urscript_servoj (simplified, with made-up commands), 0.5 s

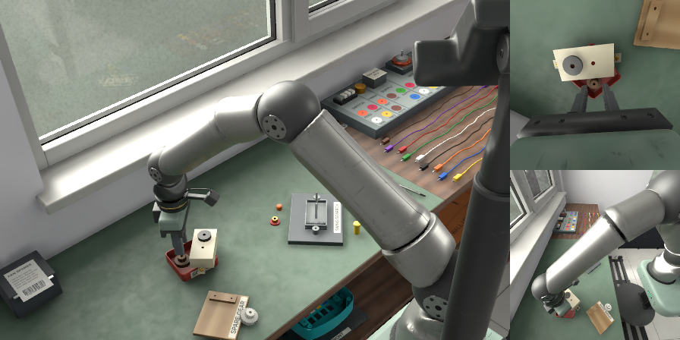R joints -18 44 -1 89 1 47 151, 599 166 65, 1 0 -100, -71 71 -1, 28. Torso joints 403. Base. Camera -283 645 1026, 62 -49 -61, -66 -75 -6
servoj([-0.3073, 0.7626, -0.0261, 1.5471, 0.0217, 0.8242, 2.6303])
rq_move(191)
set_torso([0.403])
set_base([0.000, 0.000, 0.0000])

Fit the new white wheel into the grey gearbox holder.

servoj([-0.3010, 0.5660, 0.0468, 1.8127, -0.1083, 0.7129, 2.4174])
rq_move(186)
set_torso([0.404])
set_base([0.000, 0.000, 0.0001])
